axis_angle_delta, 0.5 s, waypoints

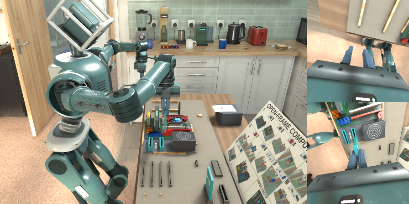R 408 -156 209, 0 -1 -100, 100 0 0, 6. L 283 328 163, 0 0 -100, 0 -100 0, 31. Base. Camera 376 -1080 683, -2 91 -42, 100 2 0

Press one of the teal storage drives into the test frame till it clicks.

right position: -1.3 2.1 -6.5; rotation: 0.82 0.57 0.01 0.6; gripper: 0.0
left position: 0.0 0.0 0.0; rotation: -0.27 0.92 -0.27 0.1
